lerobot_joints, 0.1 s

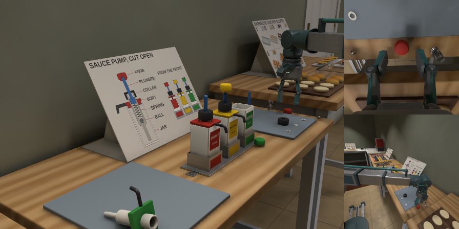R joints 30 88 138 138 0 -89 60, 685 -370 59, 0 1 -100, 100 -1 0, 50. Torso joints 639. Base. Camera 225 993 425, 57 -77 -29, -80 -59 -1
{"j1.pos": 30.3, "j2.pos": 88.2, "j3.pos": 138.3, "j4.pos": 138.3, "j5.pos": 0.3, "j6.pos": -88.5, "j7.pos": 60.3, "grip.pos": 52, "t1.pos": 639.4, "forward.pos": 0.0, "left.pos": 0.0, "turn_left.pos": 0.0}

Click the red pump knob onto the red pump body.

{"j1.pos": 30.5, "j2.pos": 87.8, "j3.pos": 138.7, "j4.pos": 138.8, "j5.pos": 0.1, "j6.pos": -87.9, "j7.pos": 60.2, "grip.pos": 52, "t1.pos": 639.4, "forward.pos": 0.0, "left.pos": 0.0, "turn_left.pos": 0.0}
